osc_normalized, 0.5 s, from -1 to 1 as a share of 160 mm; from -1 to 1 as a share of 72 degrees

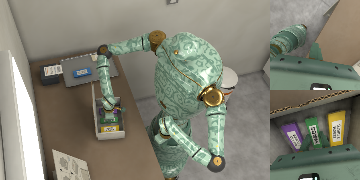R 447 -142 24, 1 0 -100, 45 89 1, 33. L 318 223 151, 1 9 -100, 100 0 1, 0. Base. Camera 936 701 1705, -36 -46 -81, -83 56 5

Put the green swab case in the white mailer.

[-0.003, 0.002, 0.002, 0.000, 0.000, 0.000, 0.13, 0.000, 0.000, 0.000, 0.000, 0.000, 0.000, 1.00, 0.000, 0.000, 0.000]
